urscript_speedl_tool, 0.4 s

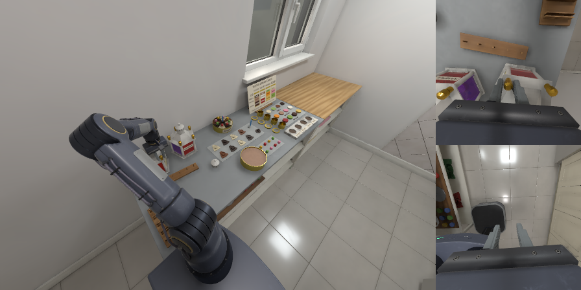R 453 482 -85, 0 100 0, 68 0 -73, 35. L -324 641 524, 0 100 0, -78 0 -63, 23. Base. Head 47 46. Camera 796, 0 72 69, 100 0 0

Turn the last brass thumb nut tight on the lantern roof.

speedl(in_tool([0.000, 0.000, 0.000, 0.00, 0.00, 0.00]), a=5) # right
rq_move(173) # right
speedl(in_tool([-0.001, -0.001, 0.000, 0.00, 0.00, -0.15]), a=5) # left
rq_move(179) # left
set_base([0.000, 0.000, 0.000])
set_head([0.00, 0.00])
